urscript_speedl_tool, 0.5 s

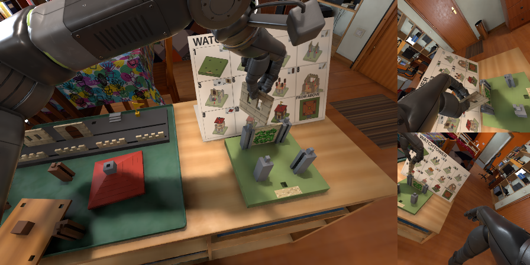R 470 115 102, 0 100 0, -5 0 100, 96, tips 15 -12 123, 21 106 124, 4 106 125, -13 107 122, -28 104 102. L 112 214 301, 2 100 5, -79 5 -60, 1, tips 15 -38 124, 25 -53 126, 7 -54 125, -10 -42 56, -22 -41 51. Base. Camera 421, -5 74 67, 100 6 0

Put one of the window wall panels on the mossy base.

speedl(in_tool([0.000, 0.000, 0.000, 0.00, 0.00, 0.00]), a=5) # right
rq_move(0) # right
set_thumb([0.000, 0.000, 0.000]) # right
set_index([0.000, 0.000, 0.000]) # right
set_middle([0.000, 0.000, 0.000]) # right
set_ring([0.000, 0.000, 0.000]) # right
set_little([0.000, 0.000, 0.000]) # right
speedl(in_tool([0.153, -0.108, -0.003, 0.03, -0.02, 0.64]), a=5) # left
rq_move(255) # left
set_thumb([0.000, 0.000, 0.000]) # left
set_index([0.000, 0.000, 0.000]) # left
set_middle([0.000, 0.000, 0.000]) # left
set_ring([0.000, -0.002, -0.002]) # left
set_little([0.000, 0.000, 0.000]) # left
set_base([0.000, 0.000, 0.000])
